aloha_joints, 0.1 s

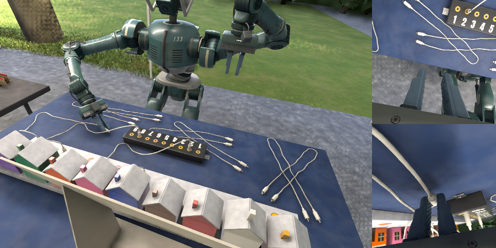R joints 72 53 -87 98 103 -40 143, 518 -133 31, 26 66 -71, -93 36 0, 11. L joints 143 62 -111 96 -63 113 -145, 386 352 338, 0 0 -100, 0 -100 0, 23. Torso joints 260. Base. Camera 1063 365 597, -77 -19 -62, -29 96 7
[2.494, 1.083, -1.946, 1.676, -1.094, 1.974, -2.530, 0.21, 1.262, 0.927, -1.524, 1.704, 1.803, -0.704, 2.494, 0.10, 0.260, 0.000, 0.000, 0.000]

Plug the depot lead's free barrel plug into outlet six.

[2.494, 1.083, -1.946, 1.676, -1.094, 1.974, -2.530, 0.21, 1.369, 0.872, -1.502, 1.650, 1.851, -0.930, 2.443, 0.00, 0.260, 0.000, 0.000, 0.000]
